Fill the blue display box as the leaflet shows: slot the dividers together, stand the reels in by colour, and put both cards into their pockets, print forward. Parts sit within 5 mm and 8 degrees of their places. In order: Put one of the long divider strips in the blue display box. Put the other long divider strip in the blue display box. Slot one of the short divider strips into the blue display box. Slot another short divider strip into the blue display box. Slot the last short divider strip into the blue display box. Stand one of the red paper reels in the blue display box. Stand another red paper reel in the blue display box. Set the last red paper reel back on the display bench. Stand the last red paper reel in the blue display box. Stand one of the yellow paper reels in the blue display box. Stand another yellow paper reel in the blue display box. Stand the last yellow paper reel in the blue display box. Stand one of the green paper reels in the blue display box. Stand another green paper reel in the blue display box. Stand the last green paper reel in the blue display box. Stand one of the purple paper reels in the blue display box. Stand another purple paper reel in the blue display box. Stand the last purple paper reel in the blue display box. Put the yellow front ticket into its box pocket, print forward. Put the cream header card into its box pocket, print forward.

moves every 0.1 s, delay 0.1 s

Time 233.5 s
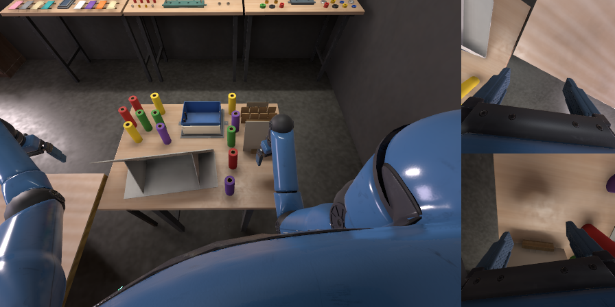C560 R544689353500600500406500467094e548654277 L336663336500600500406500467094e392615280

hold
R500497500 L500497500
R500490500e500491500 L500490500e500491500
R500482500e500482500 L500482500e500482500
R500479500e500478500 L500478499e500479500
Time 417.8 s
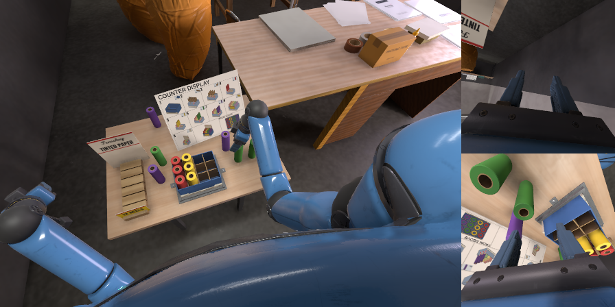C560 R509683371470595507478500403063e542650292 L355646302438560551436500423047e442655230

R505510504
R501505500
hold
hold
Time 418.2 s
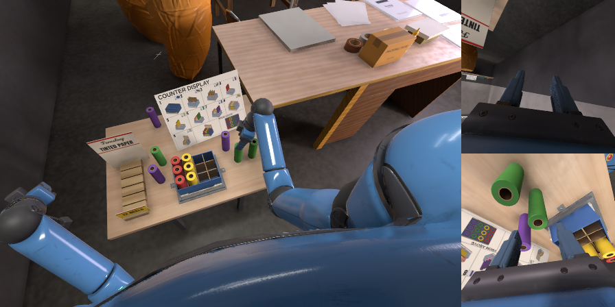C560 R513686374471595506480500402063e543650294 L355646302438560551436500423047e442655230

hold
R500506500
R500514500500499500500
R501522500
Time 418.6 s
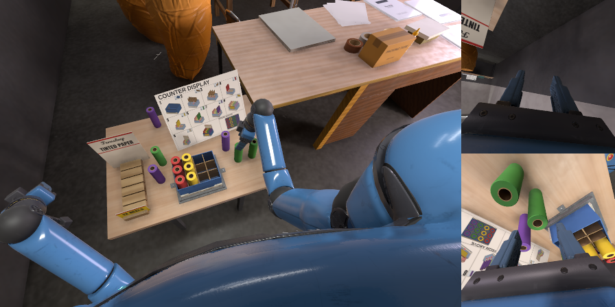C560 R513687374471596506479500402063e543650293 L355646302438560551436500423047e442655230

R501527500
R501524499
R501516499
R501507500
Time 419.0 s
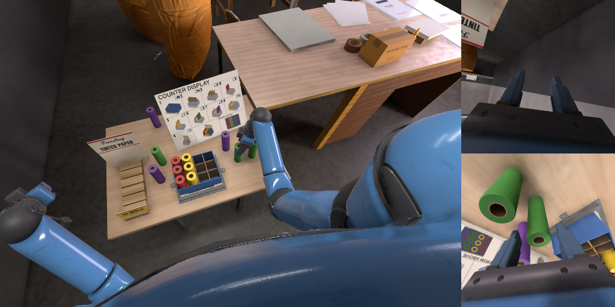C560 R513698374471596506480500402063e543650292 L355646302438560551436500423047e442655230

R500502500
R500500500
R500500500500500500460
R500499500500500500460
R500499500500500500460
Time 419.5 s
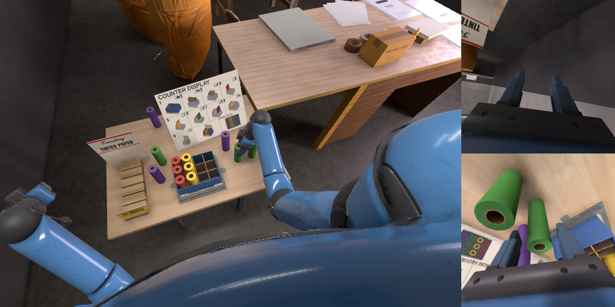C560 R513700374471596506480500402063e543651292 L355646302438560551436500423047e442655230

hold
R500500500500500500460
R500500500500500500490
R500498500500500500490
R500491500500500500490
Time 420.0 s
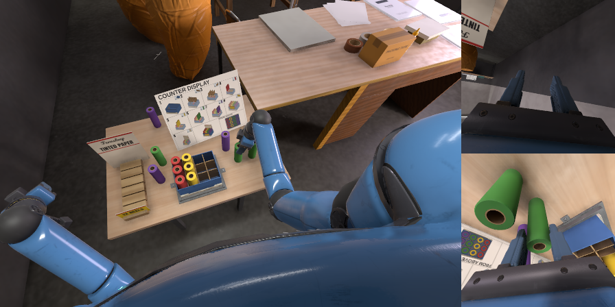C560 R513700374471596506480500402040e543651292 L355646302438560551436500423047e442655230

R499481500
R494468499500501500500
R487458497500503499500
R473462494500505499500
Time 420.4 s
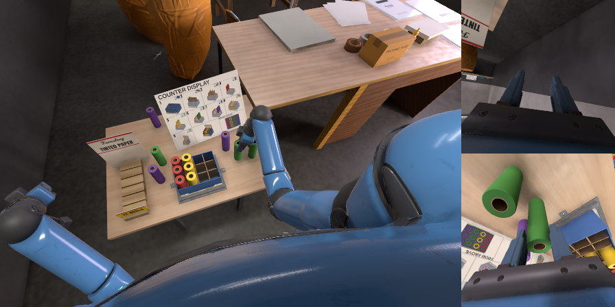C560 R512692373471596506479500402040e543650292 L355646302438560551436500423047e442655230

R460470491500507500500
R456472490500508500500
R456472490500507500500
R454477488500507500500
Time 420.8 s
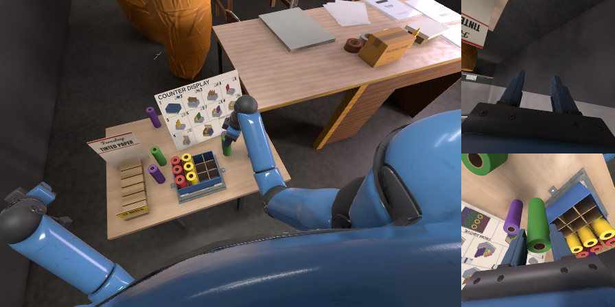C560 R497677370473596509470501405040e537649294 L355646302438560551436500423047e442655230

R452484486499508501500
R453489486500508501500
R458494486500506501500
R472504490500504501500
